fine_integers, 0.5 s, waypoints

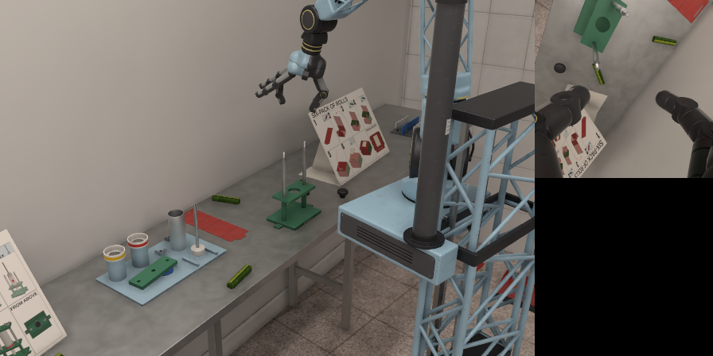R 599 -18 1185, 29 2 -96, 72 65 23, 76, tips 0 -51 176, 30 122 160, 0 48 178, -30 122 160. Base. Camera -696 1162 1729, 70 -57 -42, -64 -77 -1
59921,-1806,118450,11935,26196,2033,7582,0,-5129,17589,3034,12160,15977,0,4783,17792,-3034,12161,15976,0,0,0

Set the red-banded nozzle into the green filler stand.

64202,11276,113982,2859,28134,1587,7588,0,-5147,17585,3034,12430,15732,0,4810,17797,-3034,12431,15731,-23,-1,0
